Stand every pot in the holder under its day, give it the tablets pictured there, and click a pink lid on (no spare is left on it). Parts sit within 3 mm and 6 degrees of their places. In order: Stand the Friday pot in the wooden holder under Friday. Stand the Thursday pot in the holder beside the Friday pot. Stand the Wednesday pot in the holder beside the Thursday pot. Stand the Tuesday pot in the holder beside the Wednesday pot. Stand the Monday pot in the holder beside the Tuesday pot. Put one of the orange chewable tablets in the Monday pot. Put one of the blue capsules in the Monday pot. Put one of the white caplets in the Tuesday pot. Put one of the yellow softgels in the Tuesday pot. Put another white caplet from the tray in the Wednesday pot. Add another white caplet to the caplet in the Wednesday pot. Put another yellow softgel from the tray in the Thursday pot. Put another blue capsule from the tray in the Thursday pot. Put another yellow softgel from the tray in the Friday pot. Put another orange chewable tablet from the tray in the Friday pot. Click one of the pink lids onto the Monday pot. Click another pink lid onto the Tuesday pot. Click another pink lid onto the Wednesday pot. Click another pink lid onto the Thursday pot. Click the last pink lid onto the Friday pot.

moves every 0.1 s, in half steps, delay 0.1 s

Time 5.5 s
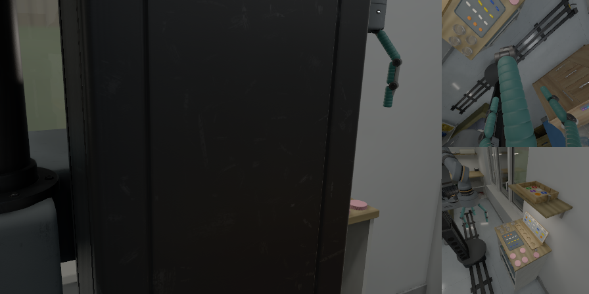C514 R566528456500600500588500548128e530432414

hold
R497500503
R482496513500502500500
R457490529500504500500
R425484548500508500500e471496512
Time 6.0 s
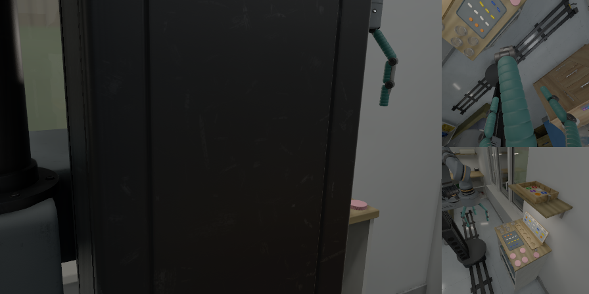C514 R563528458500600500588500547128e529432415

R398478559500512500500e462496511
R374474559500514500500e452496512
R353470553500514500500e447496509
R339468543500514500500e444494506
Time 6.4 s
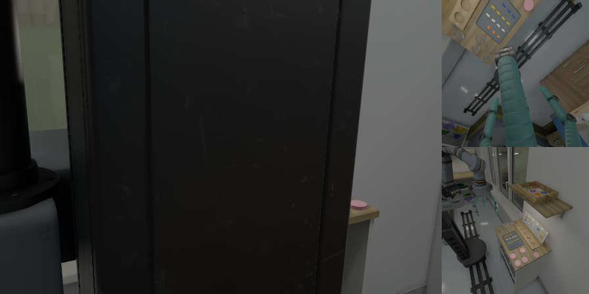C514 R539523470501600500592499538128e521431417

R335468526501516502500e448494500
R338470508500516503500e452494494
R353472492500514503500e458496491
R375476484500514503500e467496489
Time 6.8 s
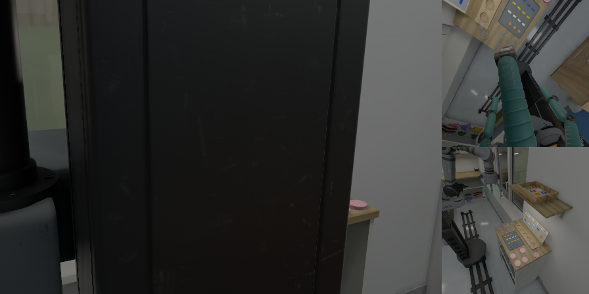C514 R504516474501600500596499527128e509430418

R402480478501512504500e478498490
R433486481500508503500e487498490
R463492487500504503500
R487498498
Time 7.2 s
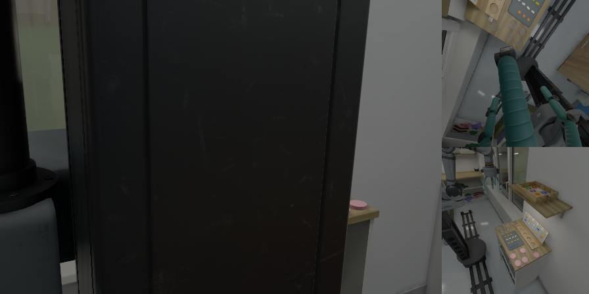C514 R485512470501600500598499520128e503430415

hold
hold
hold
hold
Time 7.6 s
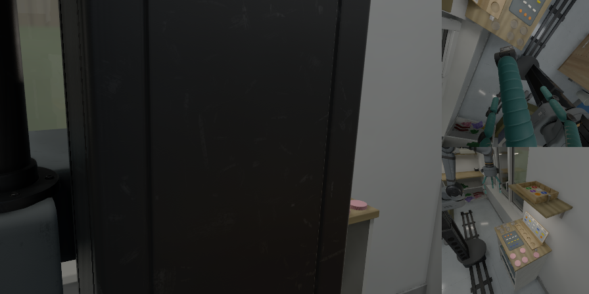C514 R484512470500600500598500520128e502429415

R500504500
R500512500e500512500
R500520500e500524500
R500528500e502532499
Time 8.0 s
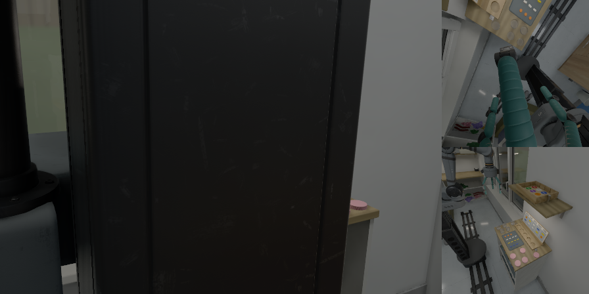C514 R484514470500600500598500520128e502430415

R500534500e502536499
R500542500e500540500
R500548500e500542500
R500552500e498542501
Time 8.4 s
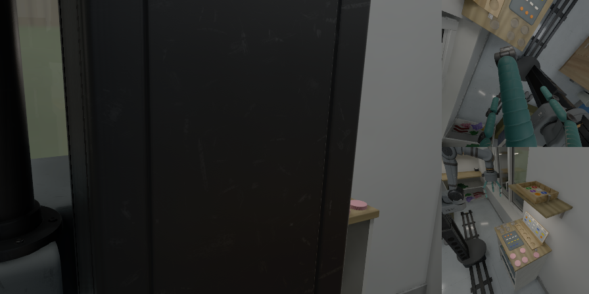C514 R484522470500600500598500520128e503438415

R500546500e500540500
R500540500e500540500
R500538500e502540499
R500540500e500540500
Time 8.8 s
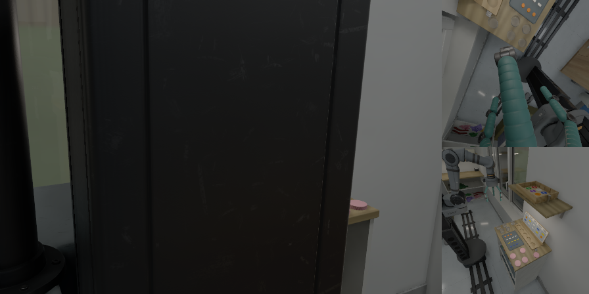C514 R484532470500600500598500520128e502447416

R500542500e500540500
R500540500e500540500
R500536500e500540500
R500540500e500540500
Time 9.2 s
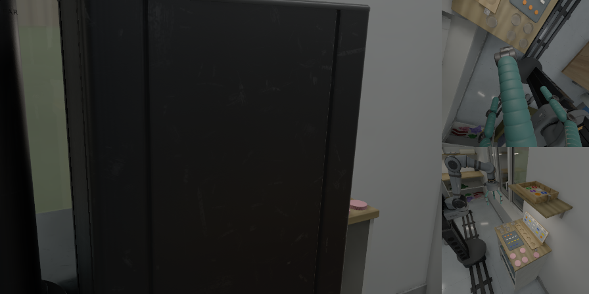C514 R484541470500600500598500520128e502456416

R500540500e500540500
R500540500e500540500
R500538500e500540500
R500540500e500540500
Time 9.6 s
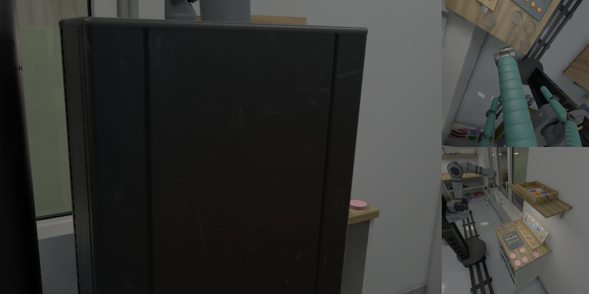C514 R484550470500600500598500520128e502465416

R500540500e500540500
R500538500e500540500
R500540500e500540500
R500540500e500540500
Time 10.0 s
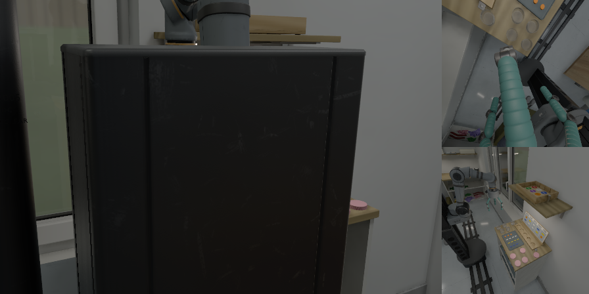C514 R484559470500600500598500520128e502474416

R500540500e500540500
R500540500e500540500
R500540500e500540500
R500538500e500540500
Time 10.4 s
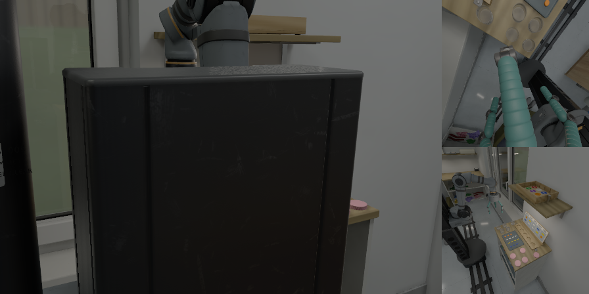C514 R484568470500600500598500520128e502483416

R500540500e500540500
R500540500e500540500
R500540500e500540500
R500538500e500540500
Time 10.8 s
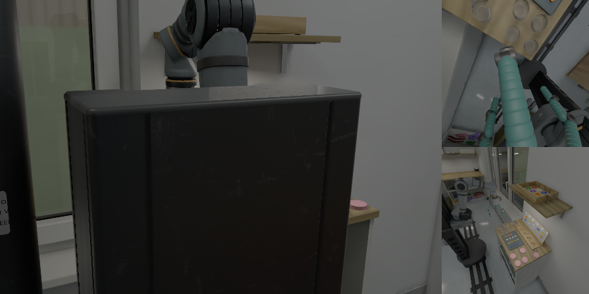C514 R484577470500600500598500520128e502491416

R500538500e500540500
R500536500e502540499
R500530500e500540497
R502522499e499530498
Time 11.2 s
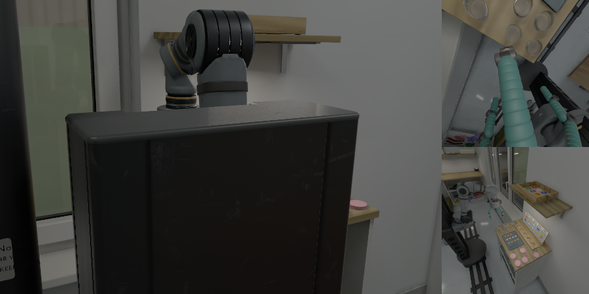C514 R484585470500600500598500520128e503500416

R500512500e500518500
hold
R500502500
hold
hold
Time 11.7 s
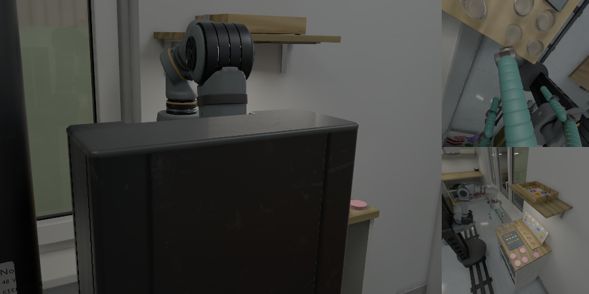C514 R484587470500600500598500520128e503505415

hold
B500498502
B500492508
B500484516
B500476524
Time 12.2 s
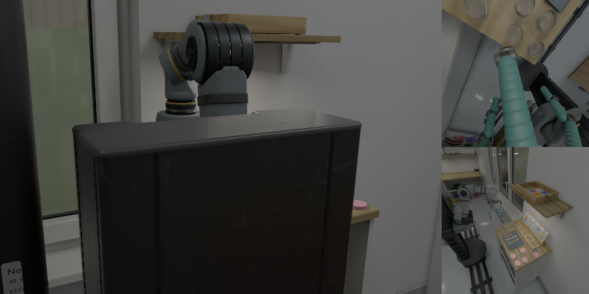C514 R484587471500600500598500521128e503505416

B499468531
B498461538
B497454544
R501502502 B495449549
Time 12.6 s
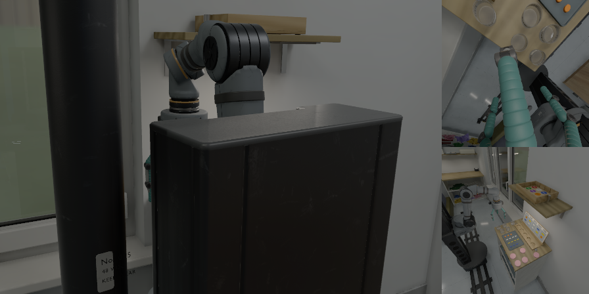C514 R486587477500600500595500531128e509505423

B492443555
B489438559
B486436562
B482435563
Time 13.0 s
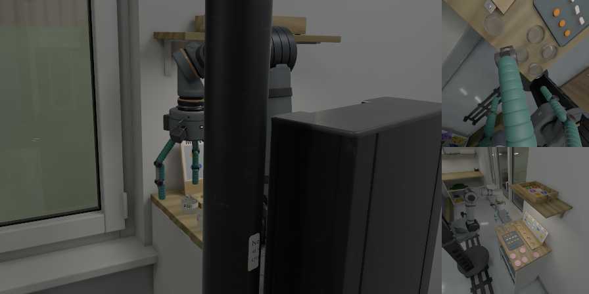C514 R490587484500600500588500547128e521505435

B478434564
B475435564
B473437564
B471442561
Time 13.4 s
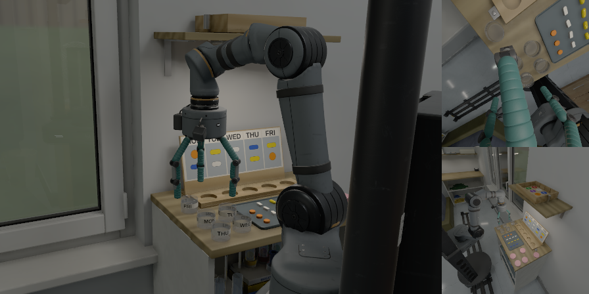C514 R497587489500600500577500563128e536505448

B469446559
B469451555
B470456550
B473463544
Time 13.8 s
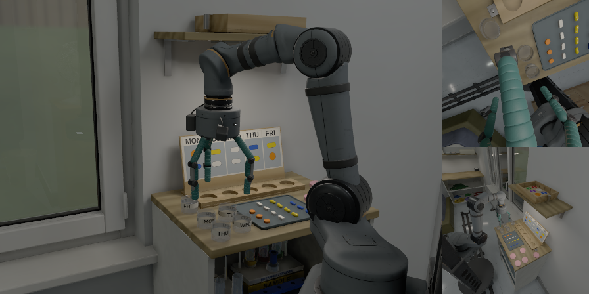C514 R504587490500600500565500576128e551505457

B475470539
B479476532
B484482524
B488488517
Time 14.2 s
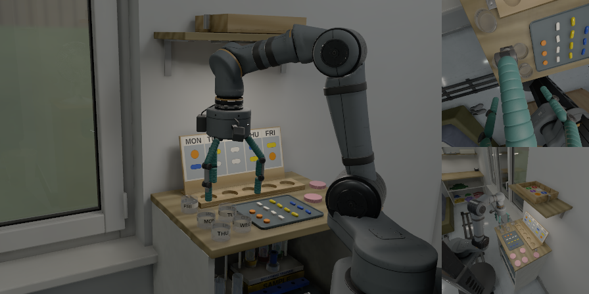C514 R509587489500600500556500583128e560505462

B494494509
hold
hold
hold
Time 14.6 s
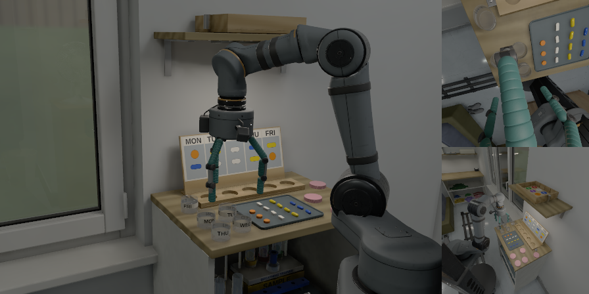C514 R510587488500600500554500584128e563505463

hold
hold
hold
R489504512500500500460
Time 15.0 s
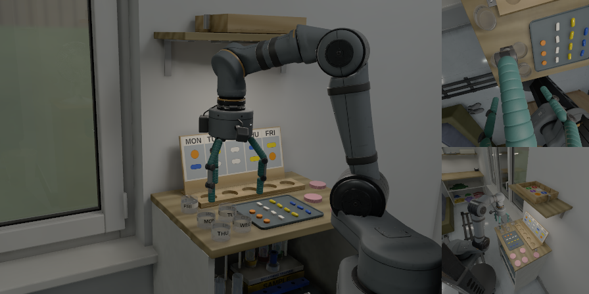C514 R510587488500600500554500584128e562505463

R477508528500498500460
R458516547500498500460
R446520560500498500460
R438522566500498500460
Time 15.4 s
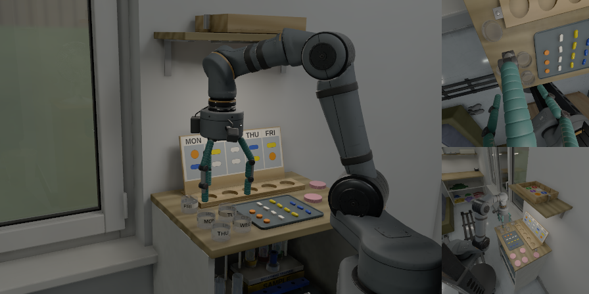C514 R504589495500600500554500584109e556506466

R437522570503498500460
R439522571504498502460
R443520565
R455514549
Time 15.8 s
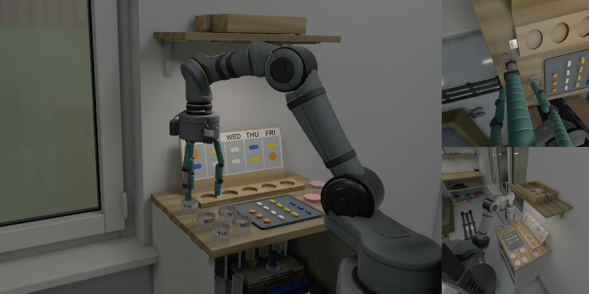C514 R490594510501600500552500585073e540514476

R469510532
R486504515
R495500507
hold
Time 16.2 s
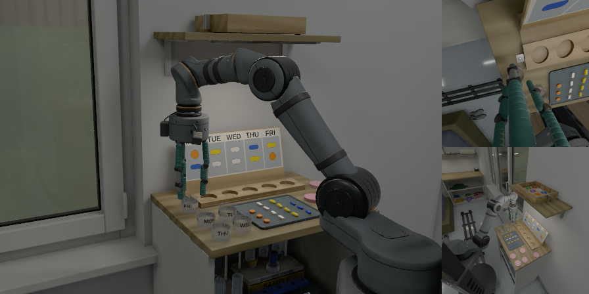C514 R485596516500600500552500585056e532519481

hold
hold
R502516499
R502534499
R501540502
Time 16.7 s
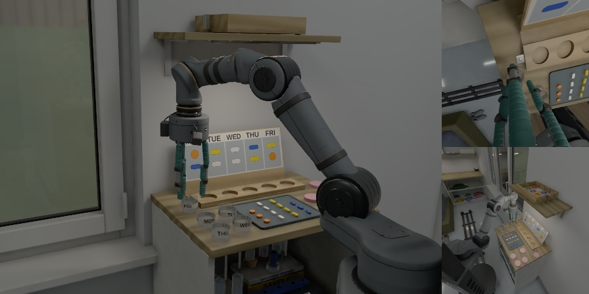C514 R485597516500600501552499585056e532519481

R500534500
R500520500
hold
hold
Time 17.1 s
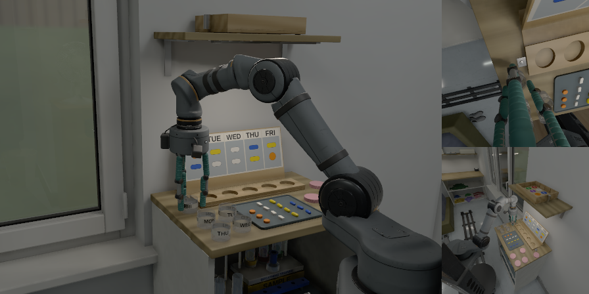C514 R485604517500600501552499585056e532521482

R500500500500498500485
hold
R500500500500500500500
hold
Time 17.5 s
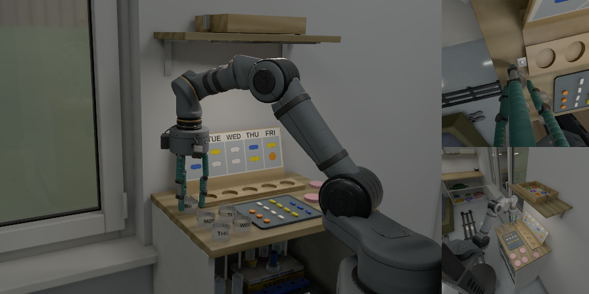C514 R485604517500600501552499586048e532521482

hold
hold
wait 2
R500480500
R501462502
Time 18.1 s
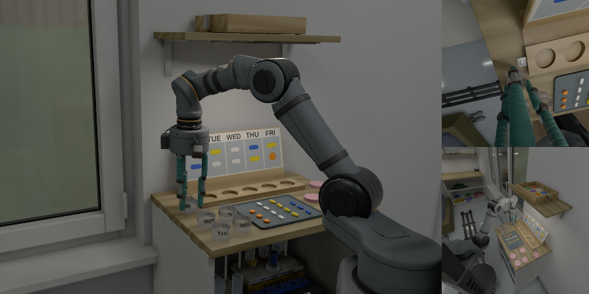C514 R485604517500600501552499585043e532521482

R510462505
R519474513
R542486530
R567496548
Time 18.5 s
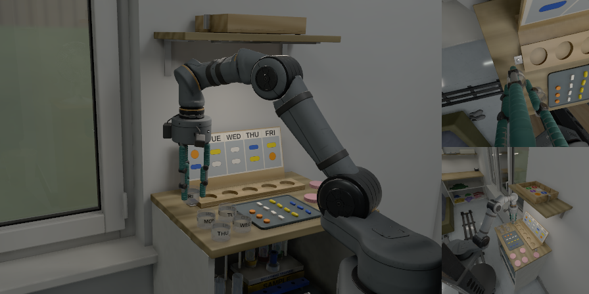C514 R487597518500600501552499586043e534519482

R584500557
R588500559
R589500561
R590502562e554504532
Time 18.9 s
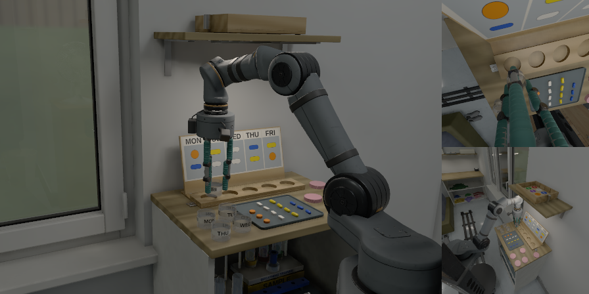C514 R504596529500600501552500586043e544517487

R589502563
R589502563
R589502561
R590502562
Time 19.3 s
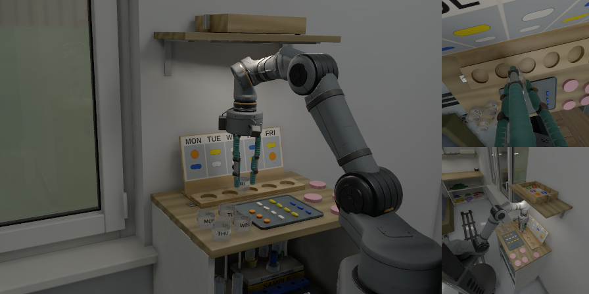C514 R524597543500600500552500586043e556518494

R592502564
R589502563
R586502560
R580502556
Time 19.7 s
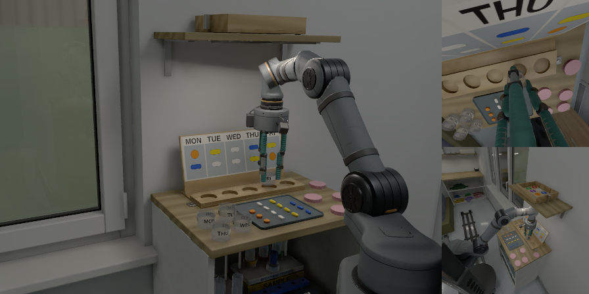C514 R543597557500600500552500586043e565521502

R562500542
R540500529
R517500514
hold
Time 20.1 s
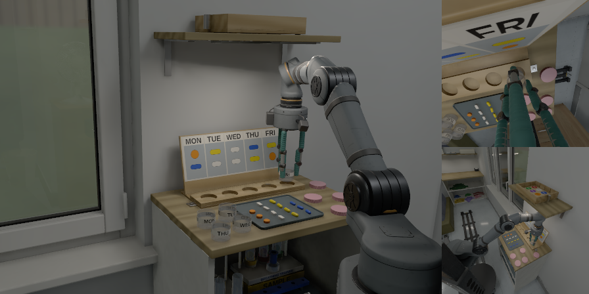C514 R557597566500600500552500586043e571526509

R500500500
R500500500502500499500
hold
hold
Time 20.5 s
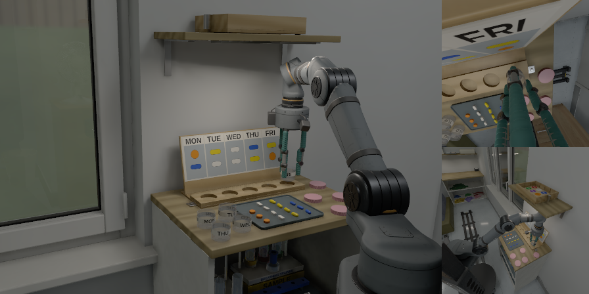C514 R558597566500600501552499586043e571526509

R500512497
R500524494
R499524496
R499518498
